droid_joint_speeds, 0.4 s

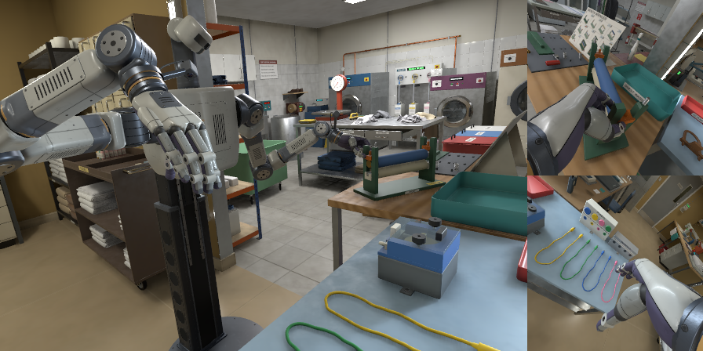R joints 88 72 -62 114 -104 86 -140, 518 -340 325, 0 0 -100, 100 0 0, 96, tips 15 -12 123, 21 106 124, 4 106 125, -13 107 122, -28 104 102. L joints -26 27 61 119 62 -61 49, 375 574 165, 72 -39 -57, -47 -88 1, 11, tips 17 -28 124, 17 -63 126, 7 -45 63, -10 -43 55, -22 -42 51. Torso joints 732. Base. Camera 938 -604 444, -68 69 -26, 73 68 -8

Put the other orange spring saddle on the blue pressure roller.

[0.00, 0.00, 0.00, 0.00, 0.00, 0.00, 0.00, 0.00, 0.000, 0.000, 0.000, 0.000, 0.000, 0.000, 0.000, 0.000, 0.000, 0.000, 0.000, 0.000, 0.000, 0.000, 0.000, 0.00, 0.00, 0.00, 0.00, 0.00, 0.00, 0.00, 0.79, -0.003, 0.043, 0.008, -0.002, -0.049, 0.010, 0.000, 0.001, 0.006, 0.000, 0.003, 0.005, -0.001, 0.001, 0.005, 0.000, 0.000, 0.000, 0.000]
